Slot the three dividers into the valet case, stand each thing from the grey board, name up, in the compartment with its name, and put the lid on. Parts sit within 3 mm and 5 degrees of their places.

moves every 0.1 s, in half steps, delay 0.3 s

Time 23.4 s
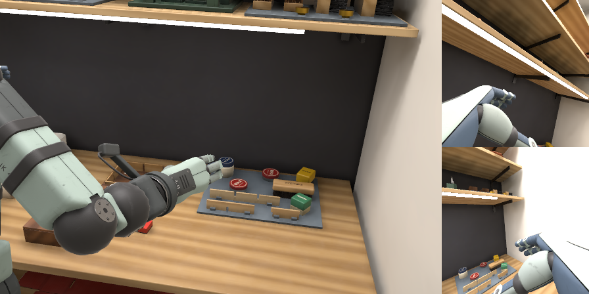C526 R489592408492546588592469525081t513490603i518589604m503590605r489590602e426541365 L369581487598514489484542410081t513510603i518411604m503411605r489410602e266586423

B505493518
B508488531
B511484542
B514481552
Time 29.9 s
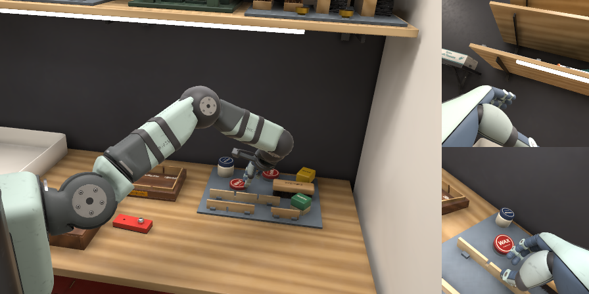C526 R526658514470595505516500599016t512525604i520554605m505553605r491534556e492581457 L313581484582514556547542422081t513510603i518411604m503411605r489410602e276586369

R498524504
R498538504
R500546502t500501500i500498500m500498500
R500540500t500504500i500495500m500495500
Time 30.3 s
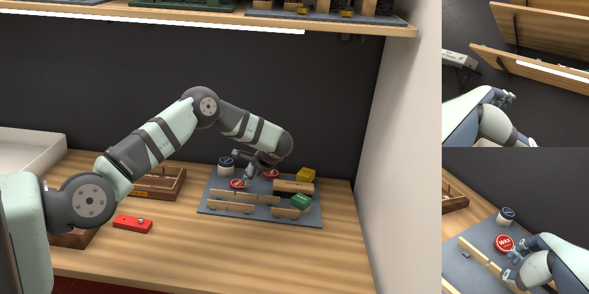C526 R526659514470595505516500599016t512525604i520554605m505553605r491534556e492581458 L313581484582514556547542422081t513510603i518411604m503411605r489410602e276586369

R500530498i500495500
R498514498t500504500i500495500m500495500
Rt500504500i500494500m500495500
R498498498t500504500i500494500m500495500
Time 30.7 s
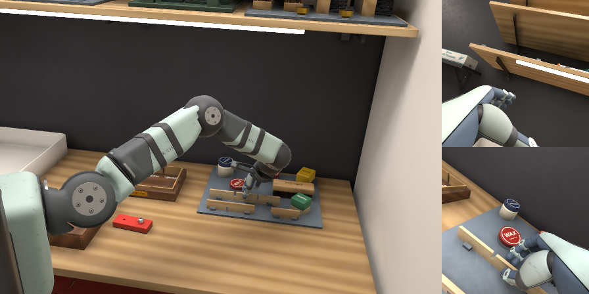C526 R526668515470595505516500599011t513527604i520551606m505551605r491534556e494586459 L313581484582514556547541422081t513510603i518411604m503411605r489410602e276586369

Rt500504500i500494500m500495500
Rt500501499i500498499m500499499
Rt501506498i499497498m500498498r500500499
Rt501511496i498496497m499496497r500500497
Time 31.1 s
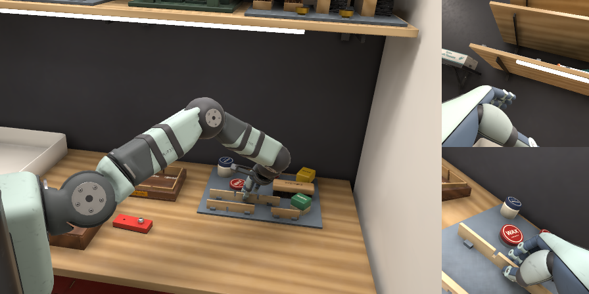C526 R526670515470595505516500599003t513530605i520545606m505545606r491534556e495587459 L313581484582514556547542422081t513510603i518411604m503411605r489410602e276586369

Rt501512496i498495498
R500494498
R500480498m500495498r500500498
R498462498i499494498r500500498
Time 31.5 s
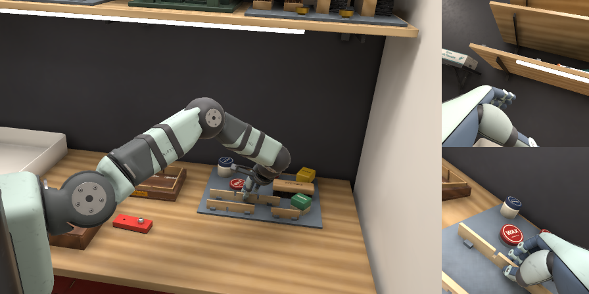C526 R526670515470595505516500599001t513531604i520545605m505545605r491534554e495588459 L313581484582514556547542422081t513510603i518411604m503411605r489410602e276586369

R492436499r500500498
R480416503500498500500
R445418512r500500498
R408434522
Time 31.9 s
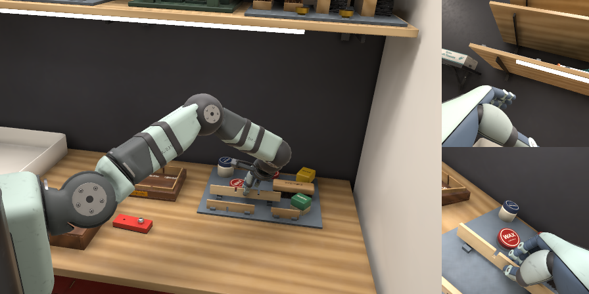C526 R526665515470595505516500599001t512531604i520545605m505545605r491534551e494585459 L313581484582514556547542422081t513510603i518411604m503411605r489410602e276586369

R384458528
R376478530r500501498
R376492530
R376496530502498502500
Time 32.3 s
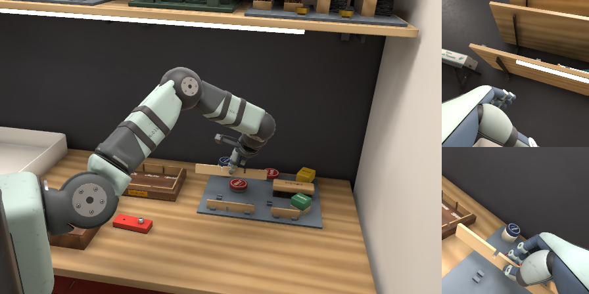C526 R512649519470595505515499599001t512531604i520544605m505545605r491534549e482572461 L313581484582514556547542422081t513510603i518411604m503411605r489410602e276586369

R376498530
R374500530r500501499e397490513
R374504530
R378512528
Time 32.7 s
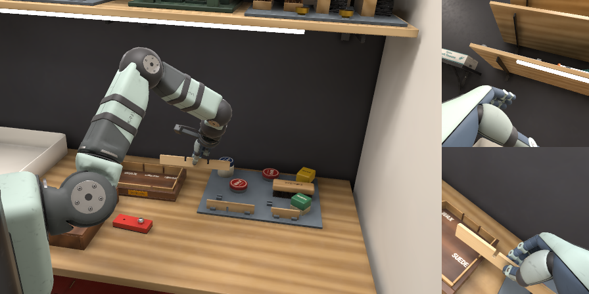C526 R484647526469595505515499599001t512531604i520544605m505545605r491535548e461563465 L313581484582514556547541422081t513510603i518411604m503411605r489410602e276586369

R396528525
R416544520
R451544511
R482536503
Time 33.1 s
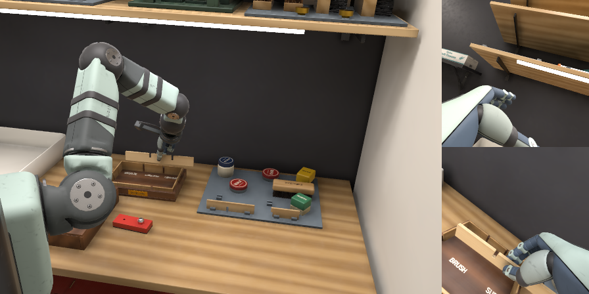C526 R457650533469595505514499599001t512531604i520544605m505545605r491536547e439562467 L313581484582514556547541422081t513510603i518411604m503411605r489410602e276586368

R498522500
hold
R502500498
hold
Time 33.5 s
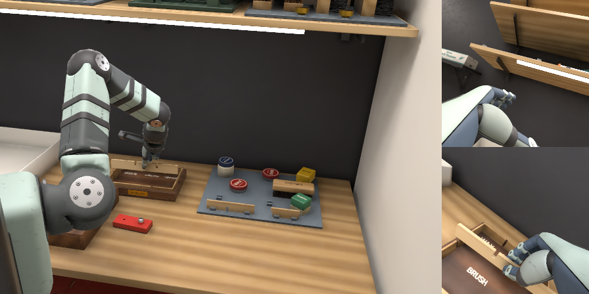C526 R447659536469595505514499599001t512531604i520544605m505545605r491536547e432567471 L313581484582514556547541422081t513510603i518411604m503411605r489410602e276586368

hold
hold
R502500498
R504500498
R504500498
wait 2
